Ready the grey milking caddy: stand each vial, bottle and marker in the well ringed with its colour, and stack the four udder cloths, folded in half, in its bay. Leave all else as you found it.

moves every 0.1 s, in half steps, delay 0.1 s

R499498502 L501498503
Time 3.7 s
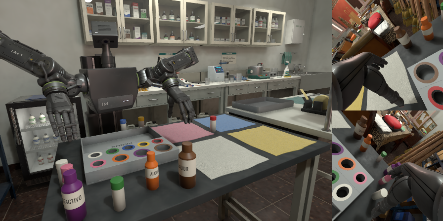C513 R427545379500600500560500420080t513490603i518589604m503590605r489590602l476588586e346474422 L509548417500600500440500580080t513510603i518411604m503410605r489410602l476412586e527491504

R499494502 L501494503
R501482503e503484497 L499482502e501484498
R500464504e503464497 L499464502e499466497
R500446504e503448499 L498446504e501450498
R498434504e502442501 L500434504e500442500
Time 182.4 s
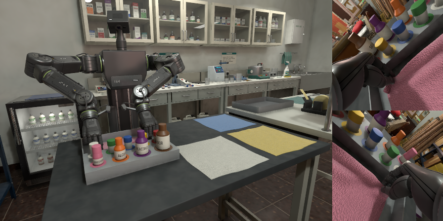C513 R433575412500600499544499410000t515536603i520547605m506547605r492536547l481535543e360495459 L476574433500600499455501589000t513468605i520460605m505460605r492464547l482465543e510498508

R501498503
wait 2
Rt503528483i496484492m498485491r499500501l500500501 Lt505464479i493516491m498514490
Rt500513493i498493496m499494496r500499503l501499503 Lt502480490i498504497m500503495r500500503l501501503
Rt498495500i499504499m499505499r500498507l501498506 L501498503500502500500t500501498i500491500m500490499r500502507l501502505
Rt497488501i498509500m500509500r500499504l501499504 Lt500509500i500486501m500486501r500501505l501502506
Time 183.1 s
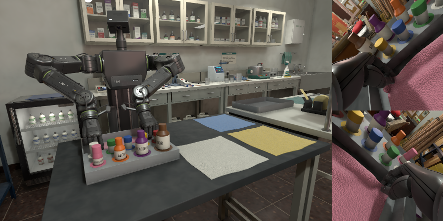C513 R433575412500600499544499410000t515535603i522547605m506547605r492535549l482534545e360495459 L476575432500600499455501589000t513467605i521458605m506458604r492464549l482465544e510499508

Rt497486502i499509501m500509501 Lt500512500i500485500m499486501
Rr500500502l500500501 Li499490500m500486502r500500502l500501502
Rt500496501i500502501m500502501 Lt500504500i499497500m500486502l500500501
Rl500500501 Lm500486503l500500501
Rt500501500i500499500r500500502l500500502 Lt500499500m500486503r500500501
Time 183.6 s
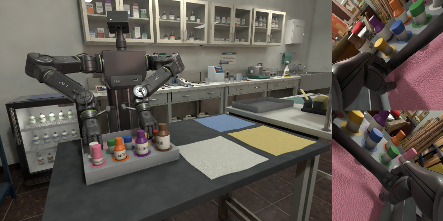C513 R433574413500600499544499410021t512522605i520557606m505556605r492534554l482533548e360495459 L476574433500600499456501590019t513478604i520444605m505450603r492466554l482467550e510498508

Lm500485503
R502498501 L505498498m500484504
R502494501502500501500 L505494498m500483504
R502486501 L506488496
R502480501e498484499 L506482496m501483503
R502474501e497482501 L505476498e501492498
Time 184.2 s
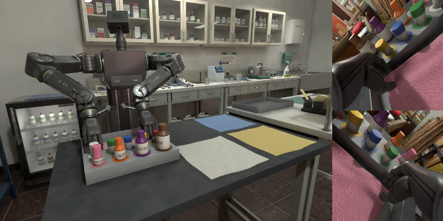C513 R433573412500600500544500410020t512523604i520556606m505556606r492534556l482533550e360494459 L476573433501600499456501590019t513477604i520444605m505446605r492466555l482467550e510498508

R501470503e497480501 L505468498e503482499
R500466504e492480503 L504464502m501486502e506476501
R499458506m500499500e489482504 L500458504m501493501
R498452510e486476507 L496450509500500500500m500500501
R494446513e483474508 L494446515m499511499
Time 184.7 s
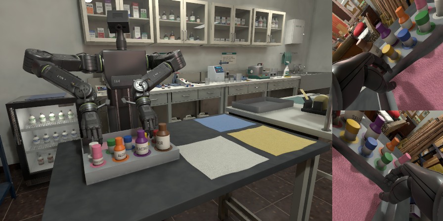C513 R433567412500600500544500410020t512523604i520556606m505556606r492534556l482533550e359490460 L477567433500600499456501590027t513477604i520444605m506431607r492466555l482467550e511494508

R494448515e483478508 L495448515m499512498
R495450515500500500500e486480507 L495450515m500510498
R496460514e489484506 L496458514
R498466510e491486505 L495468511
R499476508e497490503 L499476508
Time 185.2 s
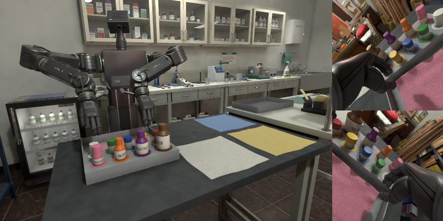C513 R432557415500600499544499410020t512523604i520556605m505555606r492534556l482533550e355486461 L475557435501600499456501590020t513477604i520444605m506444605r492466555l482467550e513487510

hold
hold
hold
hold
R499502506 L499502506
R498506510 L498506510
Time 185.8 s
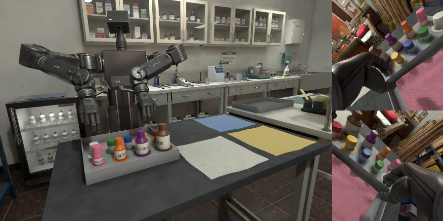C513 R431555415500600500544500410020t512523604i520556606m505555606r492534556l482533550e354484462 L475555436501600499456501590020t513477604i520444605m506444605r492466555l482467550e514485510

R494512515 L495514515
R492518518 L491518520
R490524522 L489524526
R490530528 L486530531
R486538531 L485538535
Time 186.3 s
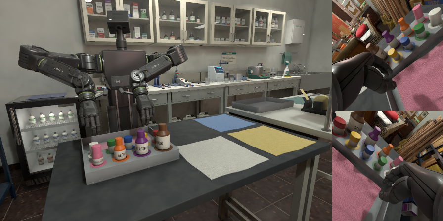C513 R430558418500600500544499410020t512523604i520556606m505555606r492534556l482533550e353486463 L473558439501600499456501590020t513477604i520444605m506444605r492466555l482467550e514487510

R485544535 L484542537
R486550531 L485548535
R491554526 L487554529e492526494
R494552519 L493552521
R497546512 L496548514
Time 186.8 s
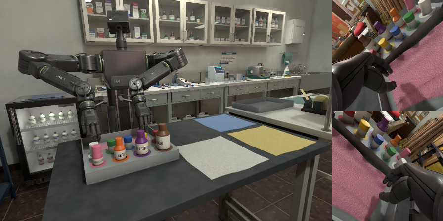C513 R427568424500600500544499410020t512523604i520556605m505555606r492534556l482533550e350491463 L470568445501600499456501590020t513477604i520444605m506444605r492466555l482467550e514491510

R498538505 L499540508500498500500
R500530504 L500532504
R501522503 L501524503
R501514503498500499500 L501516503
Re506498496
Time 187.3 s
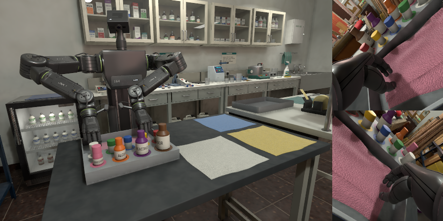C513 R427576425500600500544500410020t512523604i520556606m505555606r492534556l482533550e351495463 L470576446501600499455501589020t513477604i520444605m506444605r492466555l482467550e513496509

hold
hold
R501498503
hold
hold
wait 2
